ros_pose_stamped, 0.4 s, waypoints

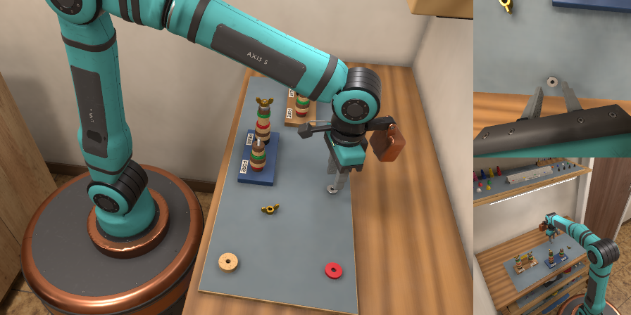R 649 -98 61, 0 0 -100, -25 97 0, 37. Camera 496 -712 712, -8 70 -71, 99 12 0
pose: {position: {x: 0.6492, y: -0.0985, z: 0.0614}, orientation: {x: -0.128, y: 0.992, z: 0.001, w: 0.002}}
gripper: {position: 0.0369}

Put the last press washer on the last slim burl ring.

pose: {position: {x: 0.6497, y: -0.0980, z: 0.0259}, orientation: {x: -0.132, y: 0.991, z: 0.000, w: 0.002}}
